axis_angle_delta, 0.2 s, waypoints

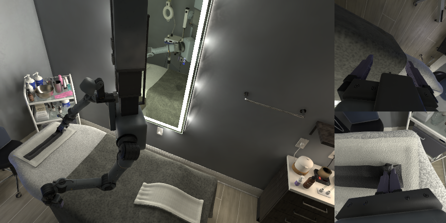R 550 -650 78, 51 -29 -81, -49 -87 0, 7. L 540 186 155, 5 -13 -99, 91 -41 10, 94. Base. Camera 197 1064 1613, -32 -72 -62, -94 32 11

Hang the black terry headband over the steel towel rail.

right position: 1.1 1.9 4.1; rotation: -0.10 0.69 0.71 0.4; gripper: 0.5
left position: 0.0 -0.1 0.0
base: 0.0 0.0 0.0
